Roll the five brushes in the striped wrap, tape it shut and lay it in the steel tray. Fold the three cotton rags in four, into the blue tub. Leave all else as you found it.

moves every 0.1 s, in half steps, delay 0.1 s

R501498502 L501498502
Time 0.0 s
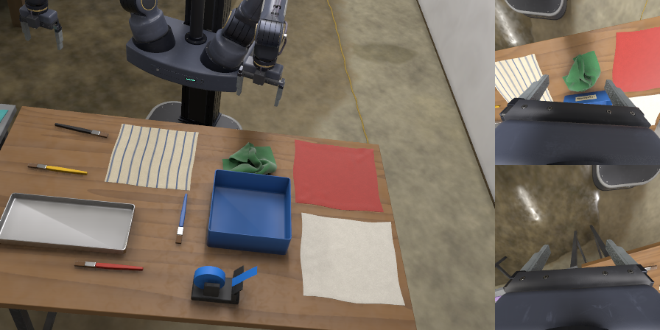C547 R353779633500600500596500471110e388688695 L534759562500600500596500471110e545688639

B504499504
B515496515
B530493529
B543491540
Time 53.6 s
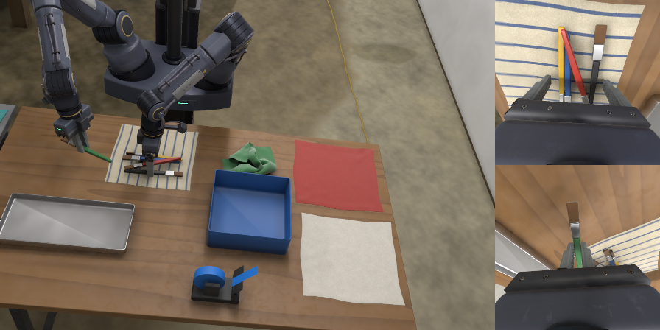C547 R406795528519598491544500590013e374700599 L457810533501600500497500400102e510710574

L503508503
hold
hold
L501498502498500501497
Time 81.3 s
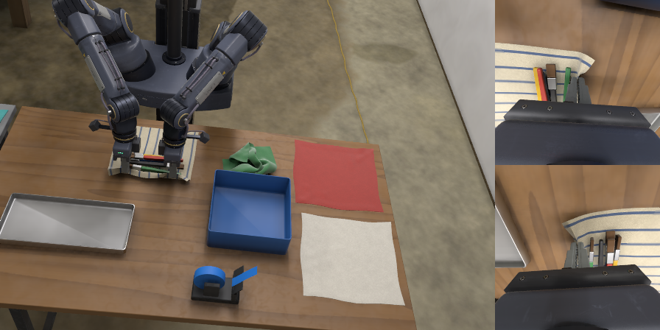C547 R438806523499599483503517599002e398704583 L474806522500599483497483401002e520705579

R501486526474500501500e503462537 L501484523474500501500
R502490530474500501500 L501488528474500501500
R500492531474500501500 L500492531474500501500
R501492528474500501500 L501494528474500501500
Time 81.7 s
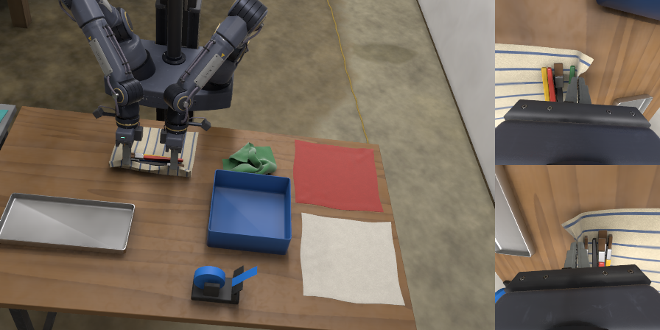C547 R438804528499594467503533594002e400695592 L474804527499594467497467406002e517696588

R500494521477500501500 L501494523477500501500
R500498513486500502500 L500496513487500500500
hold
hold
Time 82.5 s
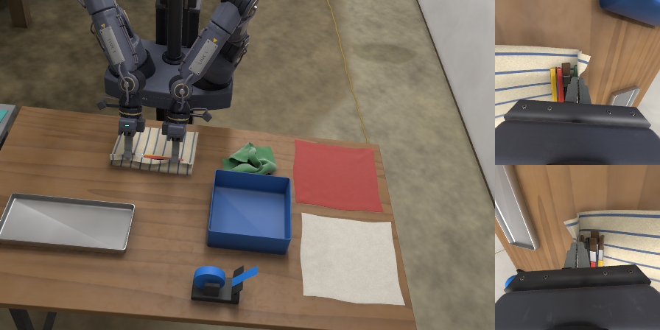C547 R438803531498589455503545589002e406691597 L474803530499589455497455411002e513692592

L498498501
hold
L500498503
hold
hold
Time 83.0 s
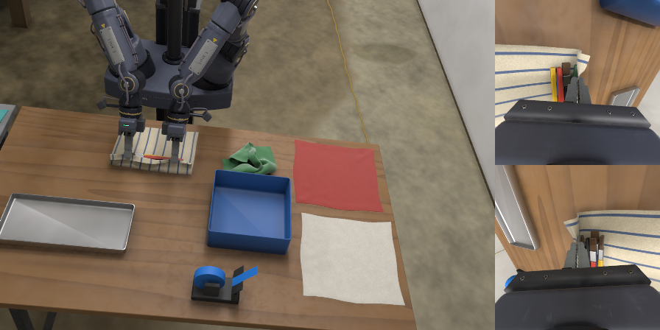C547 R438803531498589455503545589002e406691597 L474803530499589455497455411002e513692593

R499498508489500499500 L499498508489498499500
R500500518479500500500 L501500517479498500500e464486523
R502500530477500501500 L502500530477500501500
R502502533479500503500 L503502534477500501500
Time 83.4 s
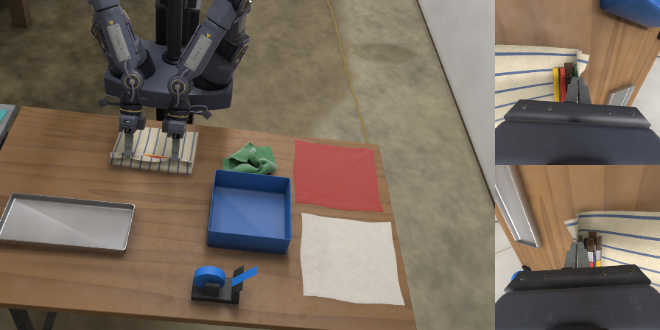C547 R438803536498582443502557582002e412689601 L475803535499582443497443418002e507690596

R501506536482500500500 L501506536480500501500
R501508536486500499500 L499510535486500502500
R502508530487500500500 L499508530488500502500
R502506524489500499500 L501506523490500501500
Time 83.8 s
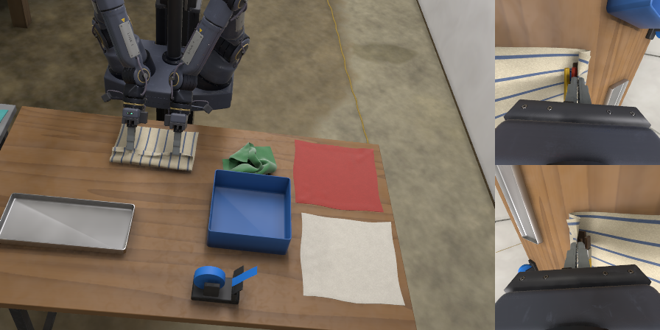C547 R438805542498576435502565576002e413689600 L475805541498576435498435424002e506690596

L500504516493500501500
R500500506497500500500 L500500506
hold
hold
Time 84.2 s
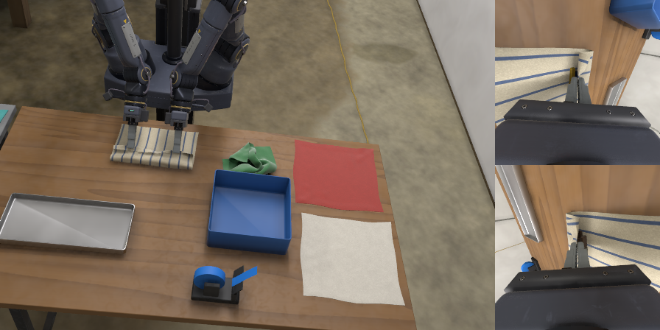C547 R439805543498574433502567574002e413690599 L475806542498574433498433426002e505691595

hold
R501500502500500500518 L500498503500500500518
hold
hold
hold
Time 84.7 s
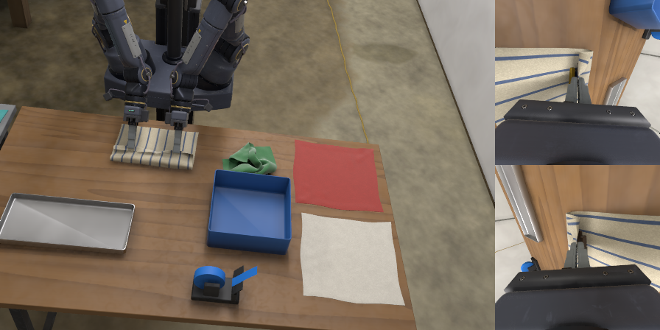C547 R439806543498574433502567574006e413690598 L475805543498575433498433426002e506691595

hold
hold
hold
R499500508508500501500 L501502507507500499500
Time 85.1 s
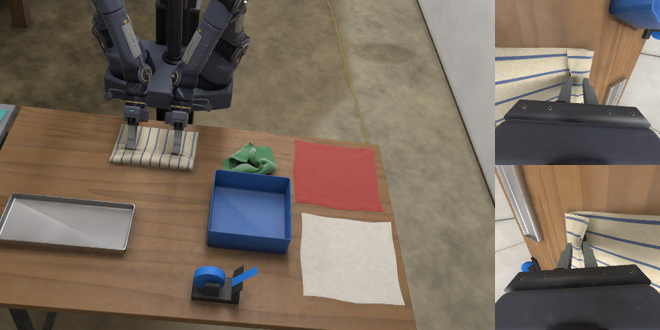C547 R439805543498574433502567574020e413690598 L475805543498574433498433426020e506691595

R500502516518500500500 L502504514517500499500
R501504523521500500503 L501504523521500497500
R499504527523500499504 L501504526523500499504
R501502528523500499500 L501502528521500500500e497486521
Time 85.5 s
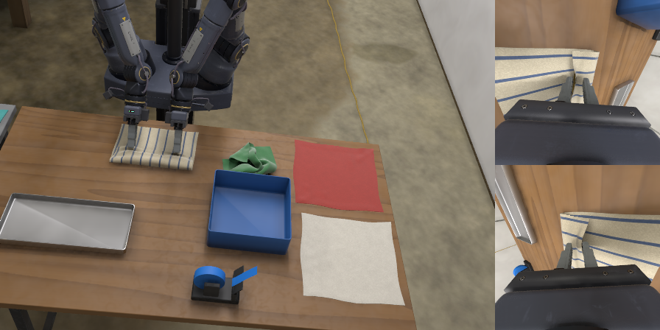C547 R439806547498582443502557582020e413688603 L475807546499582443497443418020e506688599

R502502527521500500506 L502502530521500500506
R501502528520500499500 L499500530523500499500
R502500530521500497500 L501500528523500499500
R501500526523500499500 L501502526520500499500
